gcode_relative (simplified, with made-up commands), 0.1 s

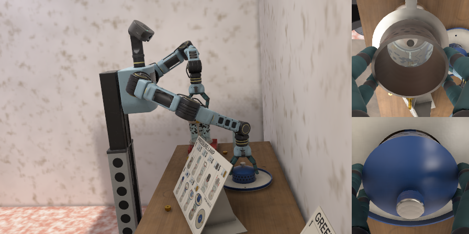R 546 -221 791, 0 0 -100, -100 9 0, 111, tips 19 -64 132, 19 64 132, -19 64 132, -19 -63 132. L 349 -53 1091, 0 0 -100, 100 -9 0, 76, tips 19 46 131, 19 -47 131, -19 -46 131, -19 46 131. Base. Camera 342 -1699 1414, -7 97 -21, 99 5 -9

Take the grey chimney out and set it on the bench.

T1 G91 G1 X0.0 Y0.0 Z0.0 A0.0 B0.0 C0.0 S96.2
T2 G91 G1 X-0.4 Y0.2 Z14.9 A0.0 B0.0 C0.0 S61.2
